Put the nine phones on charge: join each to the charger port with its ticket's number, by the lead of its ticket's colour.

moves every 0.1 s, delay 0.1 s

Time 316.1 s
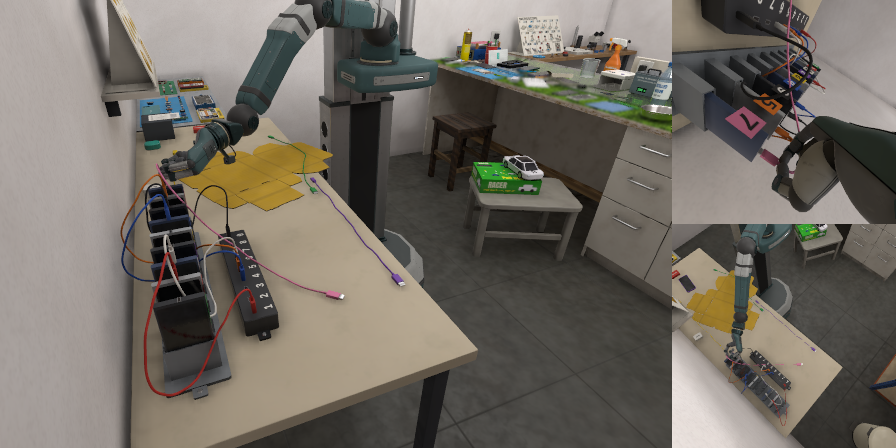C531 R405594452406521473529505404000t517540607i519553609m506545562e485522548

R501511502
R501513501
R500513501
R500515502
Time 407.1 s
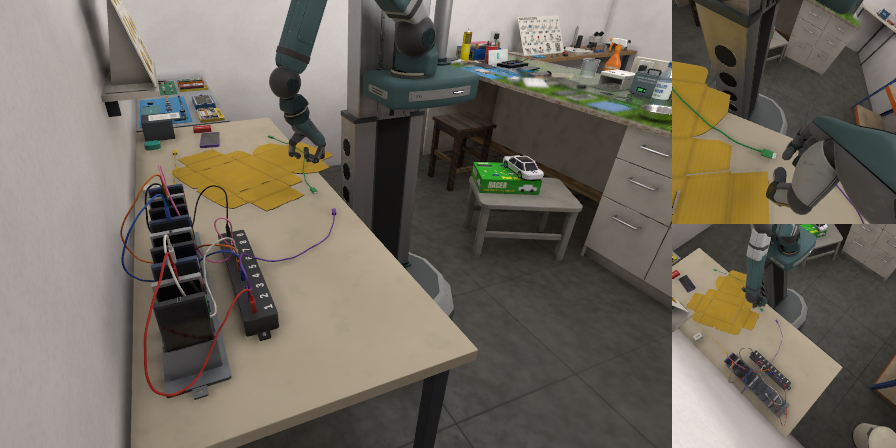C531 R476616524470594517595527514006t518532606i518563608m507543574e502483532

R502506538505503481500
R501504527503503486500
R501503514502502493500
hold
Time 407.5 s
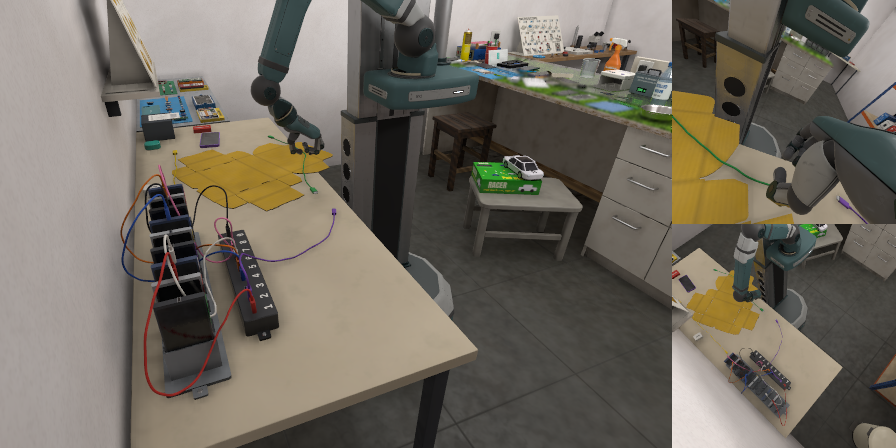C531 R477618538491597522599506512006t518532606i518563608m507543574e493489538

R501500499
hold
B501500499
B507500499
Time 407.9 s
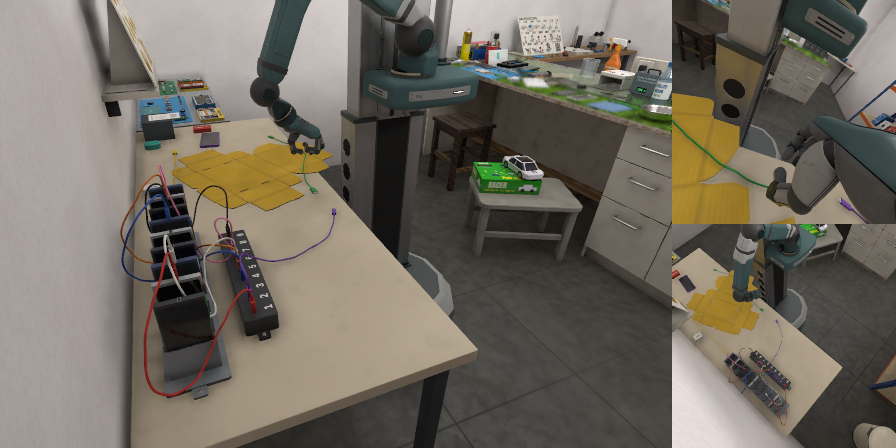C531 R477618537491597523599506512006t518532606i518563608m507543574e493489537

B518500498
B532500498
B544500497
R501500498 B553500497
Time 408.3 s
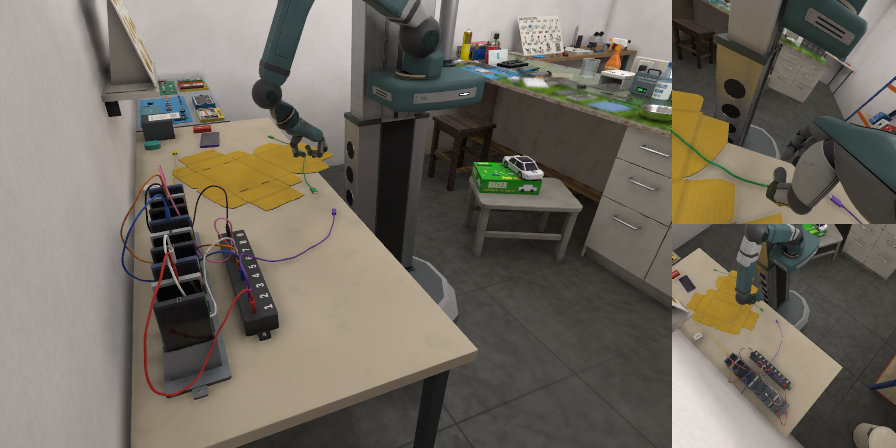C531 R482618527491597523599506511006t518532606i518563608m507543574e497489526

B559500495
B563500495
B563500494
B560500495
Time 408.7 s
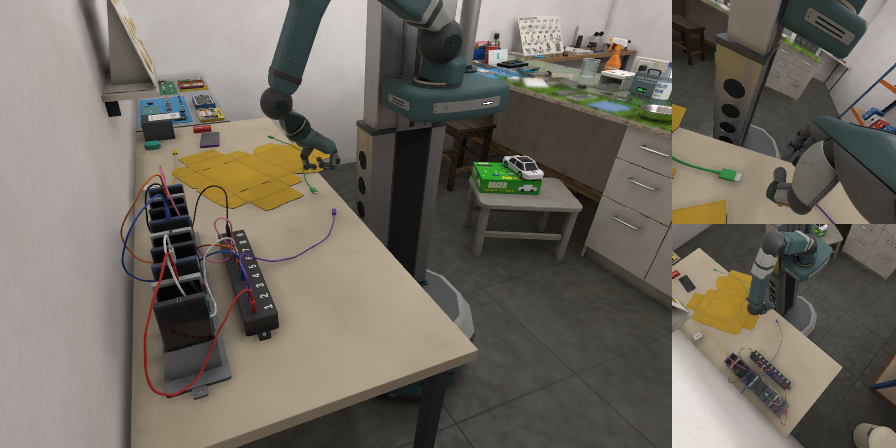C531 R491618503492597523599506510006t518532606i518563608m507543574e507489503

B553500495
B545500496
B534500497
B521500498
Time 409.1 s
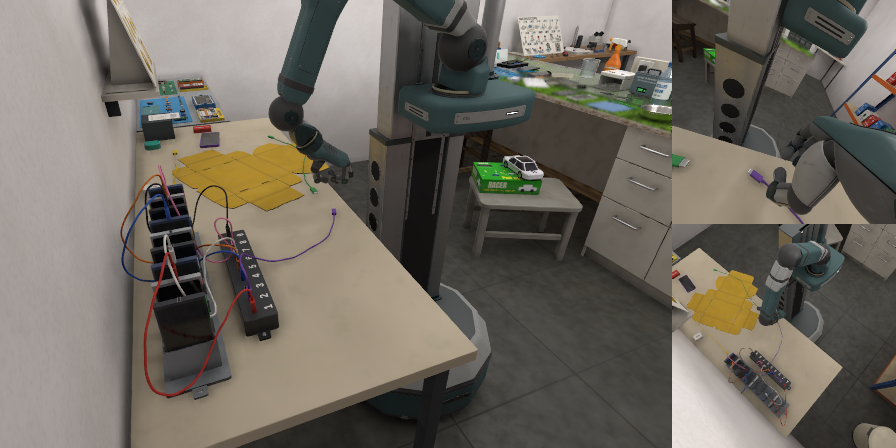C531 R498618485492597523599506508006t518532606i518563608m507543574e514489484

hold
hold
hold
hold
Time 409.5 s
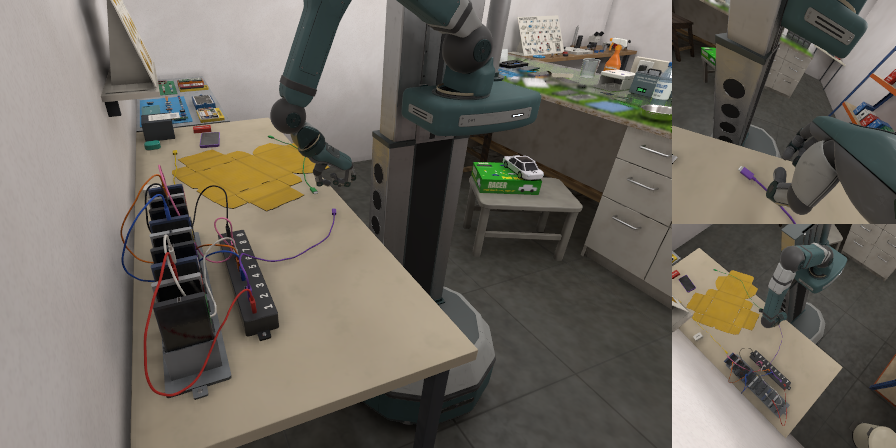C531 R498618484492597523599506508006t518532606i518563608m507543574e514489483

hold
hold
R500502501
R501511503500501500500
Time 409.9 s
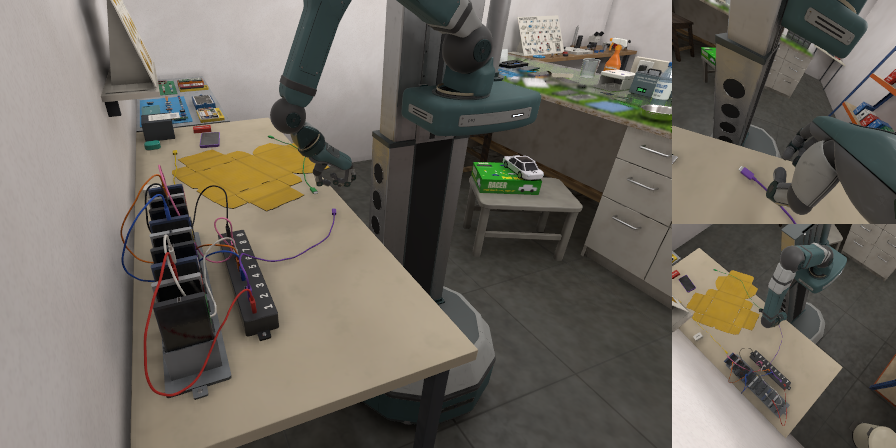C531 R499618484492597523599506508006t518532606i518563608m507543574e514489483

R501522506500502500500
R501532509500502500500
R501536509500503500500
R501533506
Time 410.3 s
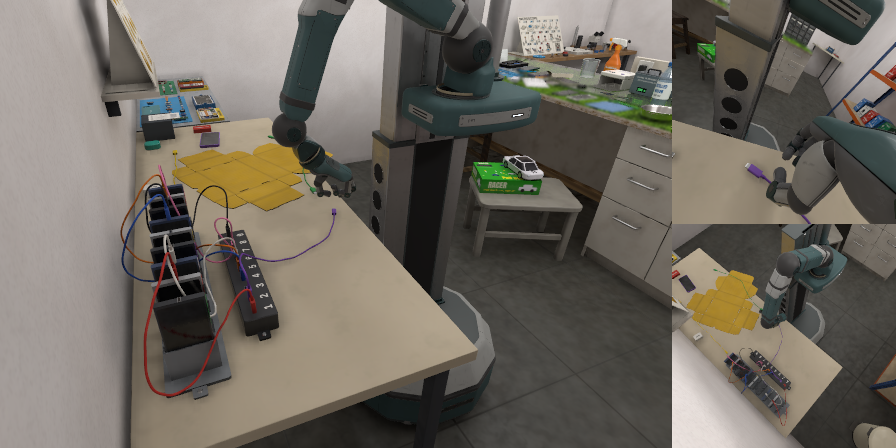C531 R499631487493597524600506505006t518532606i518563608m507543574e508498483

R500528503
R500522502
R500517501
R500511500
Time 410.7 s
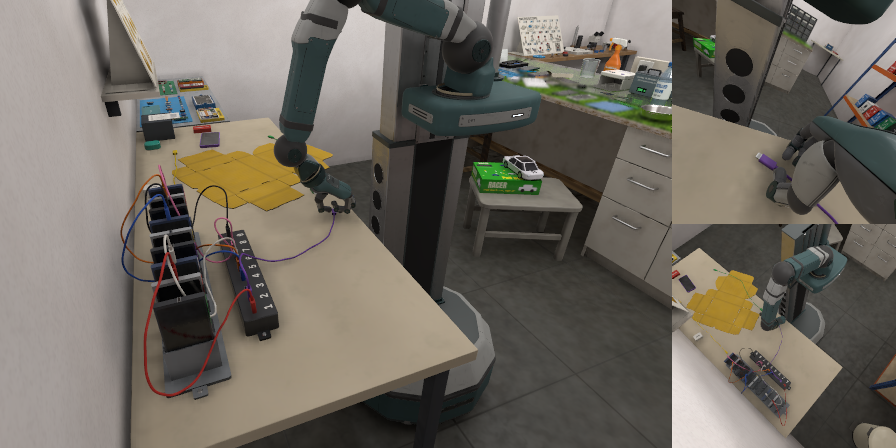C531 R499641488493597523600506504006t518532606i518563608m507543574e504507482

R501507500
R500503500
hold
hold
Ri500500501
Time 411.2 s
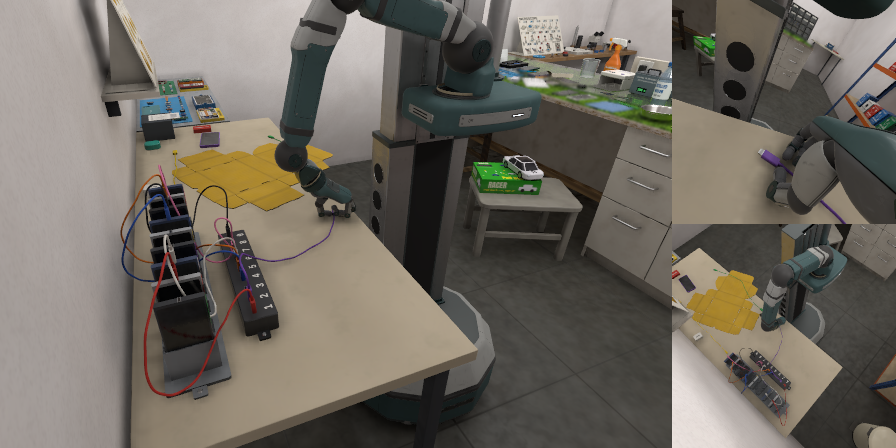C531 R499642488493597523600506504006t518532606i518562607m507543574e503508482

R500501499t499503500i500496501
hold
Rt500504500
Ri500496501
Ri500496501
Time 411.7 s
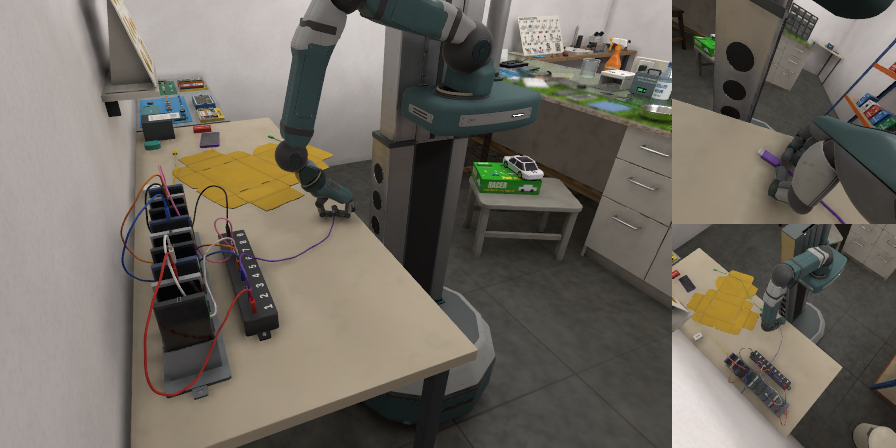C531 R499642488493597523600506504001t517535607i518558607m507543574e503508482

Rt500502500i500496501
Rt500497500i501495500
Rt500498500i500499500
Rt501506496i501494496m500500499
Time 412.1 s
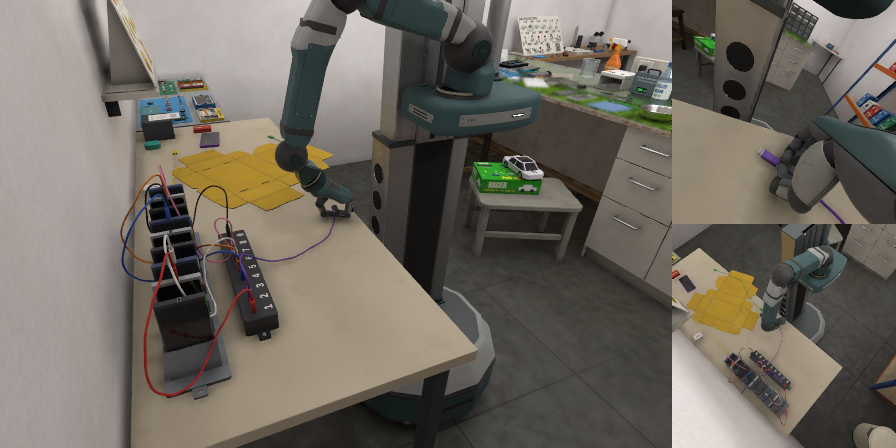C531 R499643488493597523600506504000t518536606i519553608m507543574e503508482

Rt502519489i503486489m500500497
Rt503524484i504481485
Ri505480485m500500497
Rm500500497
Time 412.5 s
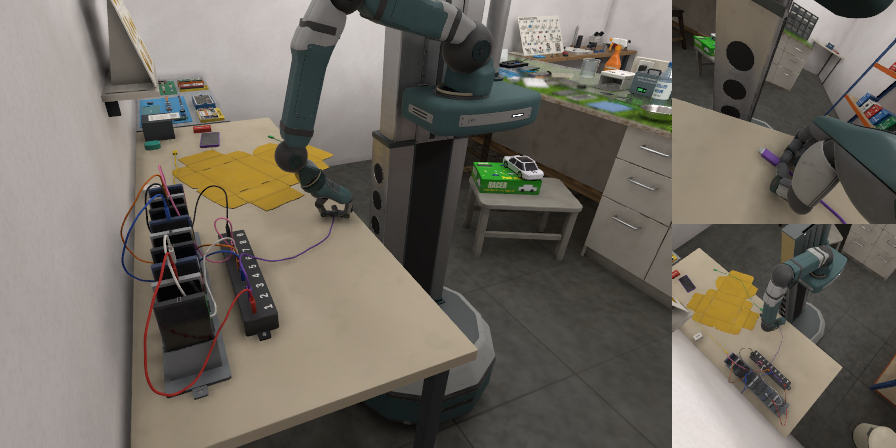C531 R499643488493597523600506504000t518538605i519553607m507543571e503508482

R500500500t503523484i505478483m500500497
R500500500t504524483i506478482m500500497
Rt504525482i506477481m500500497
Rt504526481i506476479m500500497
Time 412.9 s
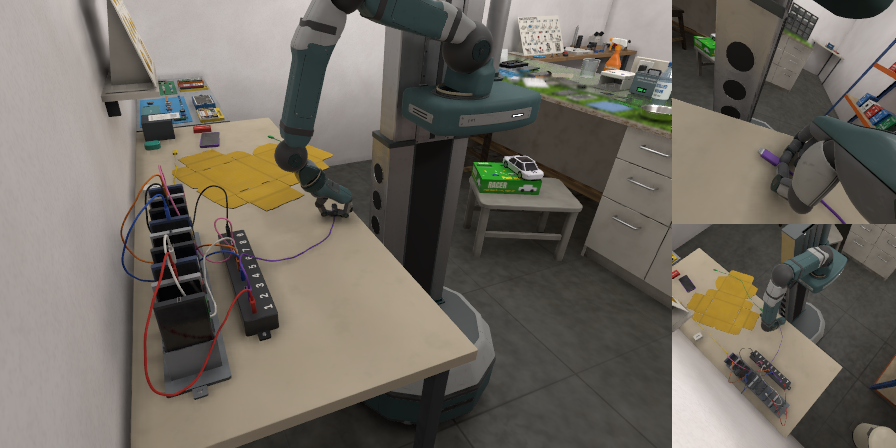C531 R499642488493597523600506504000t518539606i519552608m507544568e503508482

Rm500500497
Rt505526480i507475478m500501498
Rt505527479i507474477m500501498
hold
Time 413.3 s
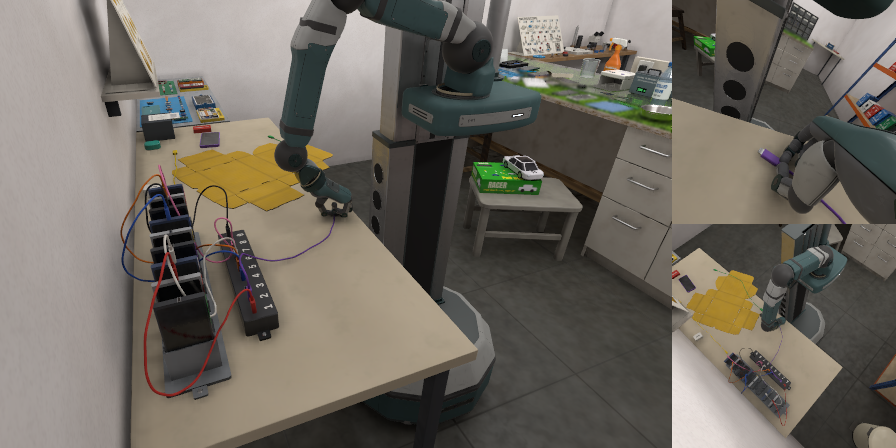C531 R499642488493597523600506504000t517539606i519553608m507544564e503508482

Rt505528478i507474476
hold
hold
hold
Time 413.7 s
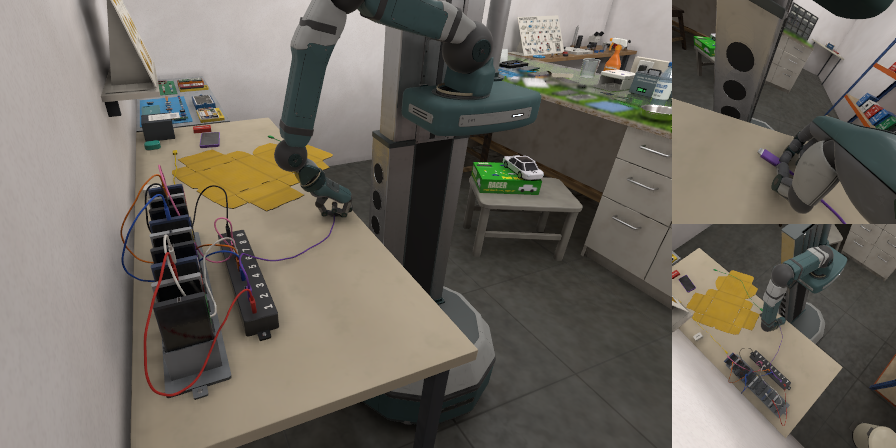C531 R499642488493597523600506504000t517539606i519553609m507545563e503508482

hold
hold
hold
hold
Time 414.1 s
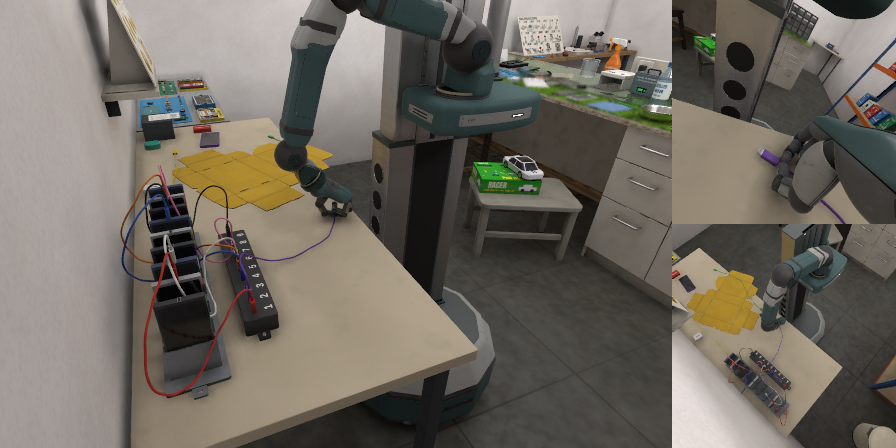C531 R499642488493597523600506504000t517539606i519553609m507545563e503508482

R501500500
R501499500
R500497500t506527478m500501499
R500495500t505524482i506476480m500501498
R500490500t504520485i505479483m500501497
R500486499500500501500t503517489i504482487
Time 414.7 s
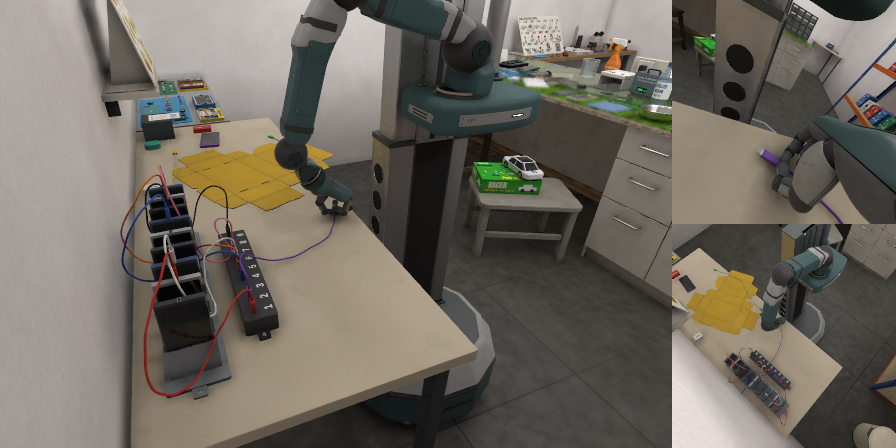C531 R499640488493597523600506504000t517539606i519553609m507546561e504506482

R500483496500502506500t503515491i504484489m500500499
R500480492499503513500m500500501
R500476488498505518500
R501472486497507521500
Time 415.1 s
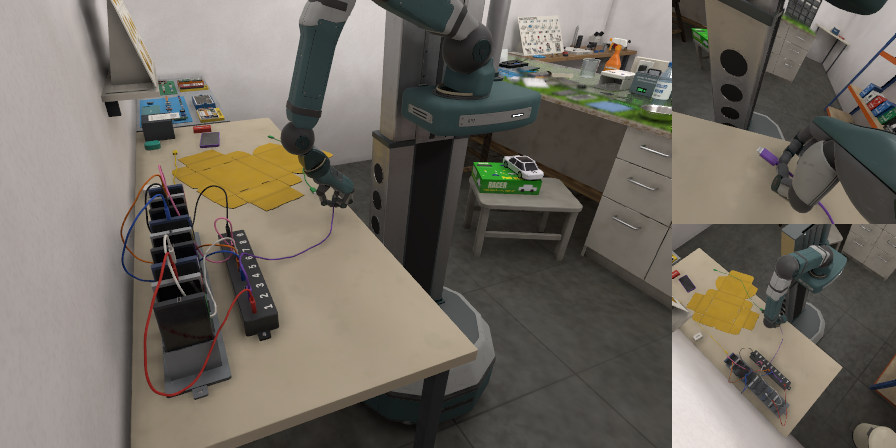C531 R498631484478595523597523500000t517539607i519552609m507546561e511493482

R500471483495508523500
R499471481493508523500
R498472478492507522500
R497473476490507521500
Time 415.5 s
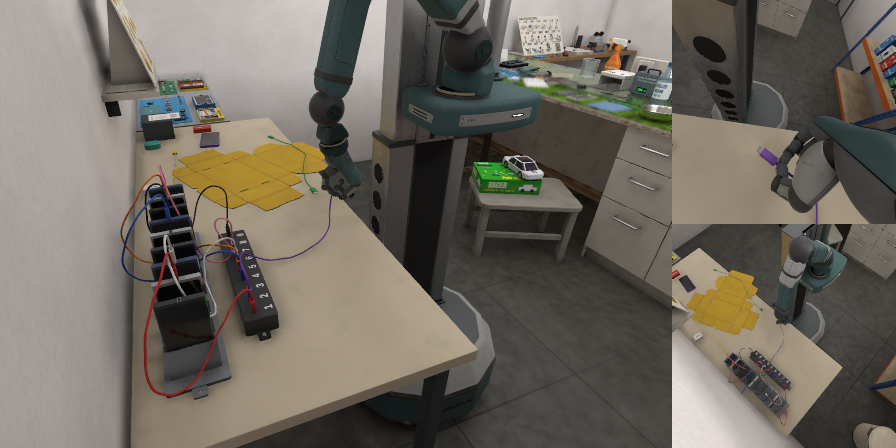C531 R498620477452586519585550487000t517538607i519552609m507546561e523480482

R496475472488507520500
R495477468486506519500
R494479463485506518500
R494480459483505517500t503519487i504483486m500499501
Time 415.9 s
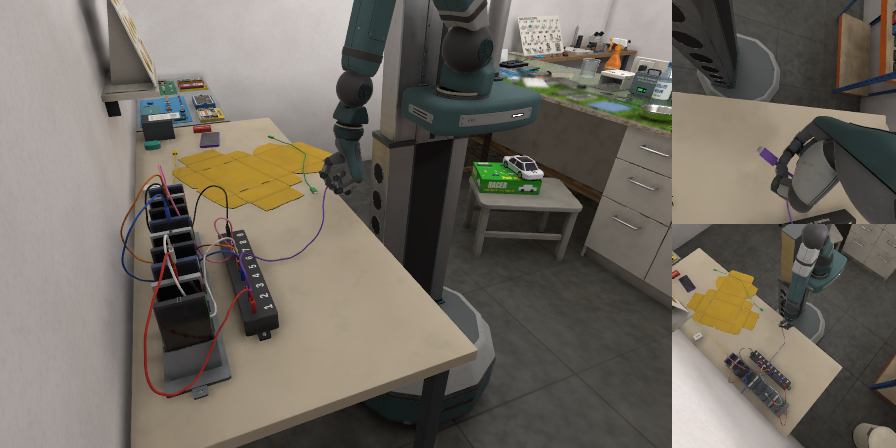C531 R494608462428569509563570465000t517538607i519552609m507546561e539469483

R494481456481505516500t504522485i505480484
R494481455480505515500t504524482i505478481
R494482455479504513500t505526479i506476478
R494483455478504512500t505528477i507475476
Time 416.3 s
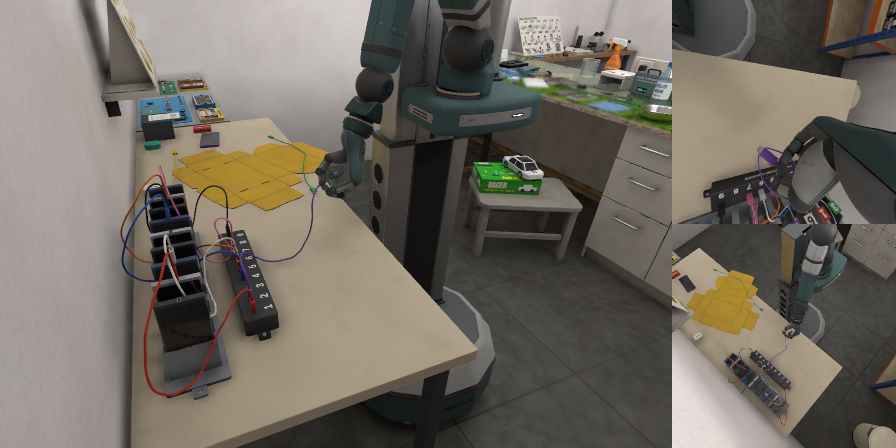C531 R491599443415553497544567440000t517539607i519552609m507545562e544467480

R494483456477504510500t505529475i507474474
R494483457477504509500
R493483457476503508500
R493484457476502507500
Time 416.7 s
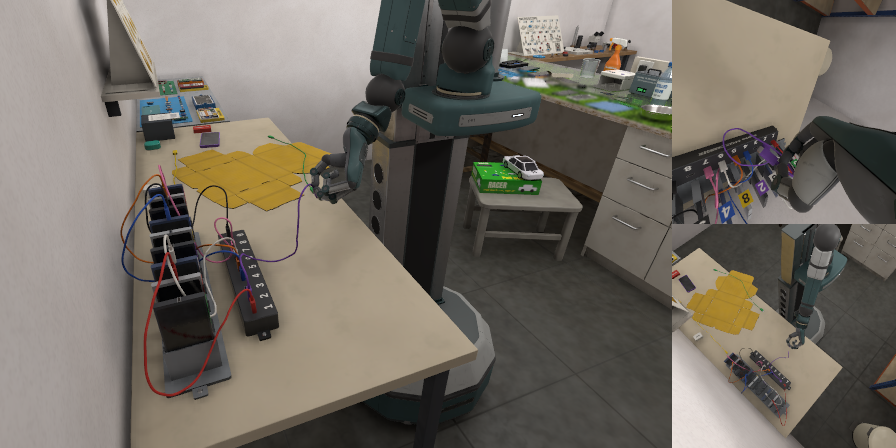C531 R488591427409540488533550420000t517539607i519552609m507545562e545469476

R493484458476502506500
R493484459476501505500
R494485461477500505500
R495487465478500504500
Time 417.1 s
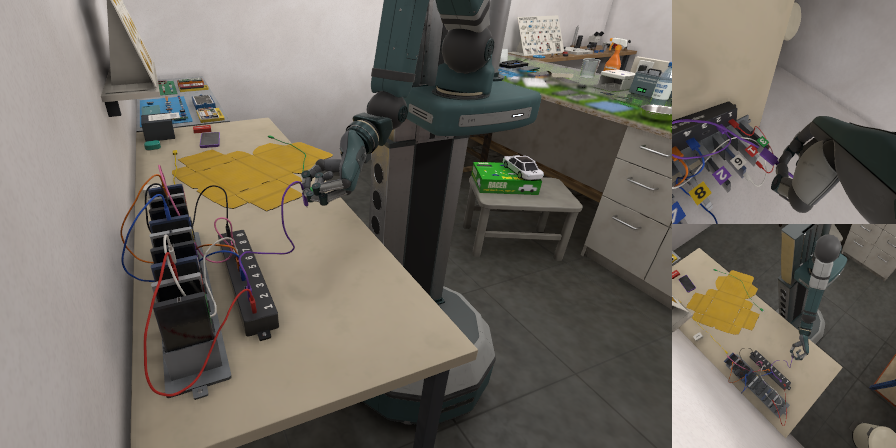C531 R484583407406526478527518405000t517539607i519552609m507545562e542476466

R496490472482499503500
R497492480488499502500
R499496489494499501500t505528476i507474475
Rt505525480i506477479m500501499
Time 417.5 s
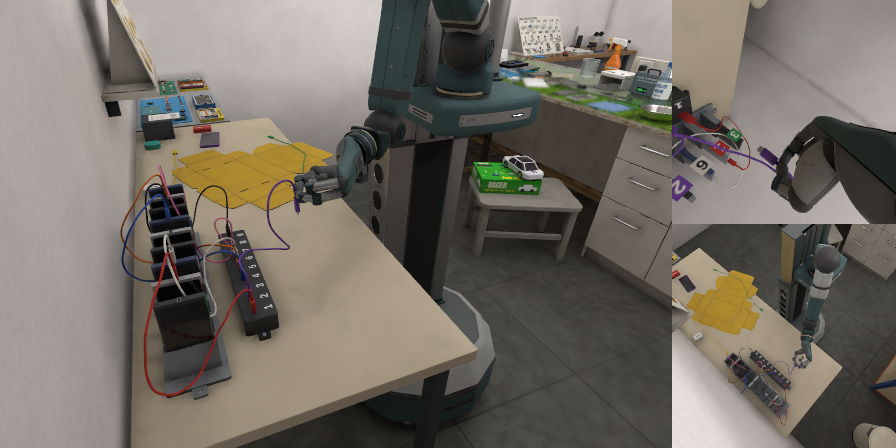C531 R483579398405519474527500404000t517539607i519552609m507545562e540481461

R501500499t504522484i505479483m500501498
Rt503518488i504483487
Rt502516490i503485489
Rm500500501
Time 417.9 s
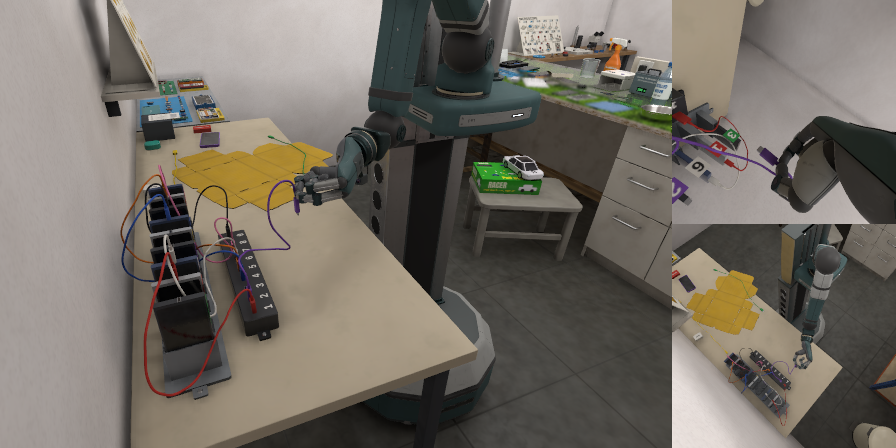C531 R483579397405519473527500404000t517539608i519552609m507546560e540481461

hold
hold
hold
hold
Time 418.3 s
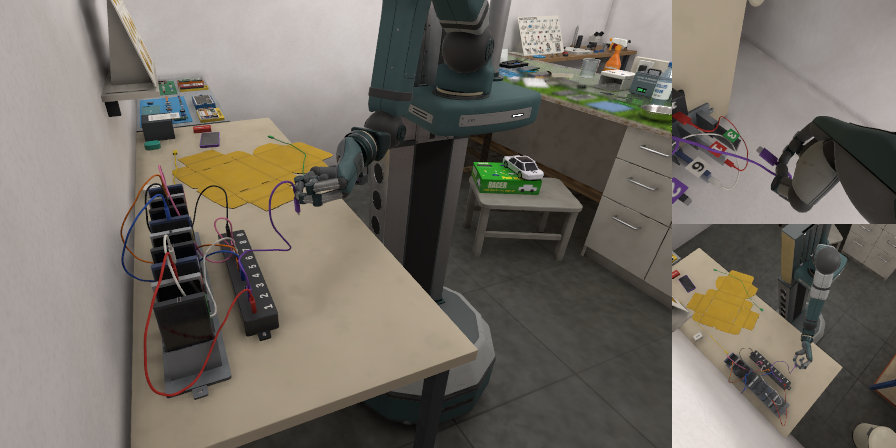C531 R483579398405519473527500404000t517539608i519552609m507546562e540481461

B499500500
B490500501
B476500503
R499499503499500500500 B461500505
B451500507
